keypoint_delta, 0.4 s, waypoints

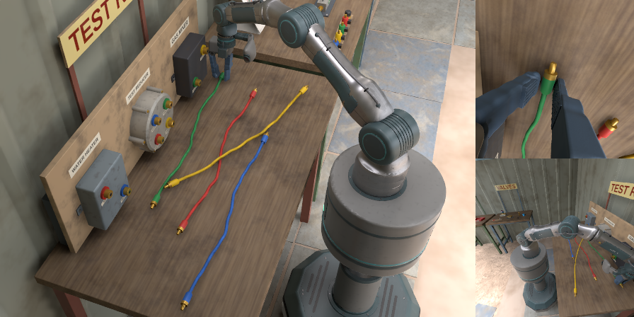R -52 1245 1592, -4 99 -13, 95 0 -30, 24. Base. Camera 1259, 0 73 69, 100 0 0

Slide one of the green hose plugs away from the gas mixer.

R500501501523499490477499505 B500500500
